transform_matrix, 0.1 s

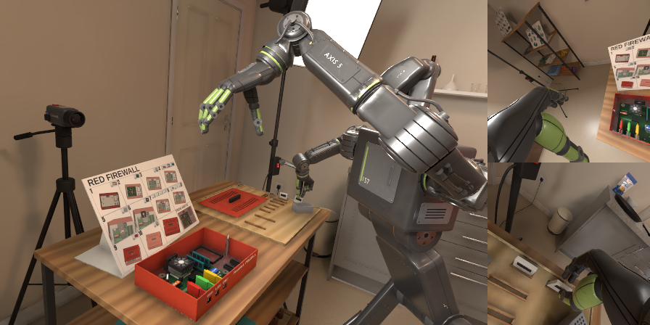R 40 -591 57, 1 1 -100, -71 -70 -1, 18, tips 16 31 125, 23 64 125, 6 64 125, -10 40 66, -22 39 60. L 577 120 479, 0 0 -100, -100 0 0, 96, tips 15 12 123, 21 -106 124, 4 -106 125, -13 -107 122, -28 -104 102. Base. Camera 709 723 568, -25 -93 -25, -97 23 11
right matrix: 0.700 -0.714 0.006 0.040 -0.714 -0.700 0.010 -0.591 -0.003 -0.011 -1.000 0.057; gripper: 0.018; thumb: 0.016 0.031 0.125; index: 0.023 0.064 0.125; middle: 0.006 0.064 0.125; ring: -0.010 0.040 0.066; little: -0.022 0.039 0.060
left matrix: 0.001 -1.000 -0.001 0.577 -1.000 -0.001 0.002 0.120 -0.002 0.001 -1.000 0.479; gripper: 0.096; thumb: 0.015 0.012 0.123; index: 0.021 -0.106 0.124; middle: 0.004 -0.106 0.125; ring: -0.013 -0.107 0.122; little: -0.028 -0.104 0.102
base: 0.000 0.000 0.000

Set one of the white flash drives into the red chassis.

right matrix: 0.707 -0.708 0.009 0.040 -0.708 -0.706 0.012 -0.591 -0.002 -0.015 -1.000 0.046; thumb: 0.015 0.031 0.125; index: 0.023 0.063 0.125
left matrix: 0.001 -1.000 -0.002 0.577 -1.000 -0.001 0.002 0.120 -0.002 0.002 -1.000 0.479
